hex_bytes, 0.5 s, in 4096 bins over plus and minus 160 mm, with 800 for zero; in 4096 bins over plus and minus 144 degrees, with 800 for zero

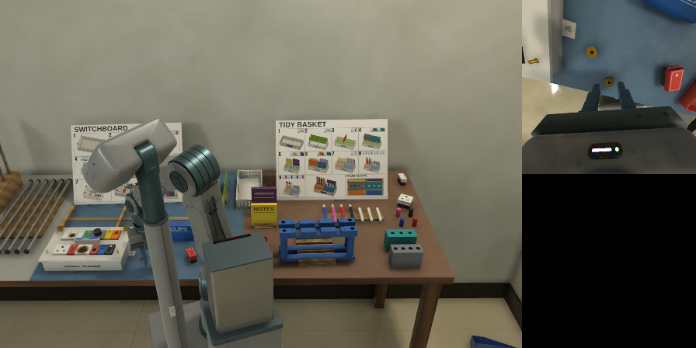R -365 1019 1117, 0 100 0, 94 0 34, 32. Base. Camera 1064, -1 54 84, 100 2 0

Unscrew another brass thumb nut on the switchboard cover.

80080277F7FF800985B46800800800
